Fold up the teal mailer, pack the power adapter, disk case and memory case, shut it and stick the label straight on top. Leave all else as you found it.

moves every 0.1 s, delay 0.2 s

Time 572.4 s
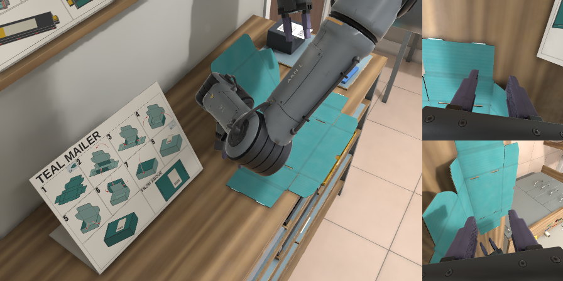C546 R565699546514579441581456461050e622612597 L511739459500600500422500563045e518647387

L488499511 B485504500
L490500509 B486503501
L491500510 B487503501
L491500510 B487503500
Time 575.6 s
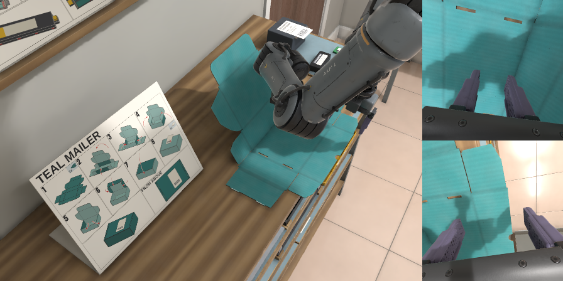C546 R599742497488599507583514445094e631645564 L552741495500600500416500555040e543659421

R500502499501500501500 L500502499
R499509499504500506500 L500514500
R499518499506500510500 L499526501
R500521500508501512500 L499531500
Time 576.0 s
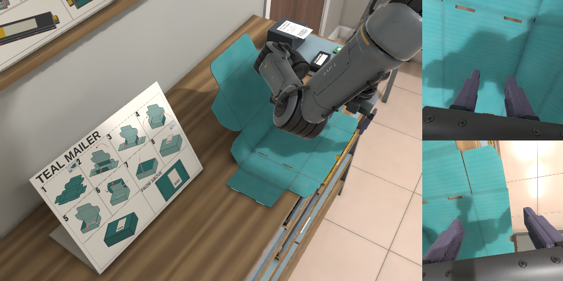C546 R598742498486599509582516446094e629645564 L552741496500600500416500555040e542659421

R499521502508501513500 L499530501
R496520504508500513500 L499521500501501500500
R492518506507500511500 L500511500
R488513507503500506500 L500507500
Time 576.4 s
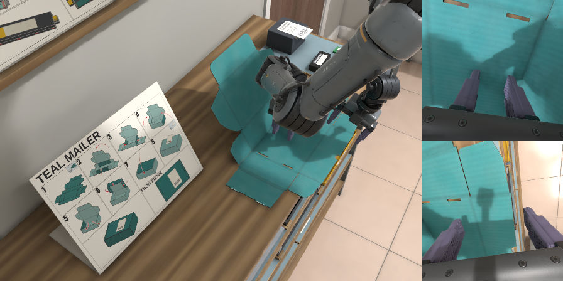C546 R598752498469593521577537448094e613645556 L551754496500600499417501555040e543659424

R486506509 L500507501
R490492508 L500506501500500500500
R496477504
R494470505
